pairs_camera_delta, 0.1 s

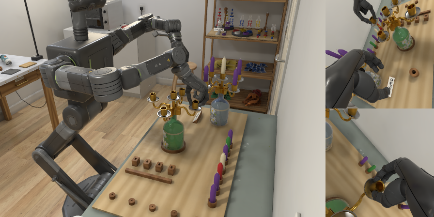R 138 -25 1181, -4 87 49, 100 8 -5, 19, tips 15 29 124, 24 62 125, 6 64 125, -10 40 59, -21 40 53. L 75 -203 1449, 2 88 48, -32 -45 83, 45, tips 15 -16 124, 24 -76 125, 6 -77 125, -10 -40 66, -22 -39 59. Base. Camera 1571, -2 -88 -48

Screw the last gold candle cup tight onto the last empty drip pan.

R: position x=+1 y=+0 z=+0 rotation rx=-1.0 ry=+25.2 rz=+14.4 grip=-14 thumb thumb_x=+2 thumb_y=+16 thumb_z=-5 index index_x=-2 index_y=-10 index_z=-3 middle middle_x=-1 middle_y=-8 middle_z=-3 ring ring_x=+0 ring_y=+1 ring_z=-2 little little_x=+0 little_y=+1 little_z=-1 | L: position x=+0 y=+0 z=+0 grip=-1 thumb thumb_x=+0 thumb_y=+0 thumb_z=+0 index index_x=+0 index_y=+0 index_z=+0 middle middle_x=+0 middle_y=+0 middle_z=+0 ring ring_x=+0 ring_y=+0 ring_z=-1 little little_x=+1 little_y=+0 little_z=+0 | base forward=+0 left=+0 turn_left=+0.0
